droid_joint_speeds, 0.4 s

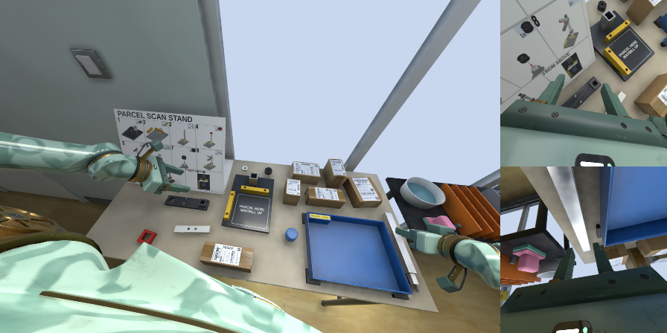R joints 31 69 -51 108 -148 49 -162, 484 -355 65, 56 14 -82, -25 97 0, 35. L joints 22 104 -59 131 -118 14 1, 346 364 139, 50 -36 -79, -63 -78 -4, 68. Torso joints 360. Base. Head 22 49. Camera 130 30 593, 60 25 -76, 38 -92 0

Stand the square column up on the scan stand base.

[-0.04, -0.07, -0.02, -0.08, -0.05, -0.06, 0.02, 0.68, 0.00, 0.00, 0.00, 0.00, 0.00, 0.00, 0.00, 0.38, 0.000, 0.000, 0.000, 0.000, 0.00, 0.00]
